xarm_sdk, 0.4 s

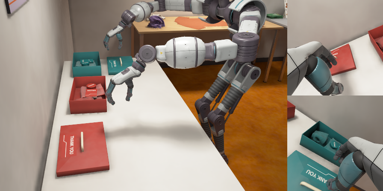R 753 -397 156, 0 -1 -100, 99 -17 0, 64, tips 22 16 153, 30 102 155, 6 101 154. L 928 437 173, 9 1 -100, -99 -12 -9, 62, tips 21 -17 153, 30 -99 155, 6 -99 155. Base. Camera 1206 1530 789, -30 -83 -47, -94 33 2
right.set_servo_cartesian([752.8, -397.3, 156.2, 179.8, 0.6, 80.4])
right.set_gripper_position(460)
right.move_thumb(21.7, 16.4, 153.2)
right.move_index(29.6, 101.5, 154.7)
right.move_middle(6.0, 100.9, 154.4)
left.set_servo_cartesian([927.7, 437.4, 172.7, -175.1, 0.1, -82.8])
left.set_gripper_position(440)
left.move_thumb(21.4, -17.2, 153.2)
left.move_index(29.9, -99.2, 154.7)
left.move_middle(6.1, -99.1, 154.8)
base.move(0.0, 0.0, 0.0)

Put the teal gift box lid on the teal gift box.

right.set_servo_cartesian([711.4, -383.4, 145.2, 180.2, 0.5, 80.4])
right.set_gripper_position(387)
right.move_thumb(21.7, 24.0, 153.2)
right.move_index(29.6, 94.5, 154.7)
right.move_middle(6.0, 95.9, 154.5)
left.set_servo_cartesian([927.8, 437.5, 172.7, -175.1, 0.2, -82.8])
left.set_gripper_position(443)
left.move_thumb(21.5, -16.8, 153.2)
left.move_index(29.9, -99.5, 154.7)
left.move_middle(6.0, -98.9, 154.7)
base.move(0.0, 0.1, 0.0)
